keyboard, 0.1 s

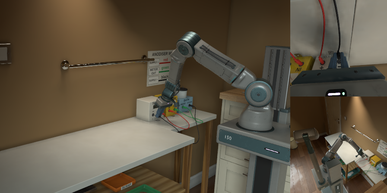R 98 533 1837, -30 90 30, -70 0 -72, 11. Base. Camera 1341, 1 22 97, 100 -3 0

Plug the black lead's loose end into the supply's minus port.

> a3 w2 x11
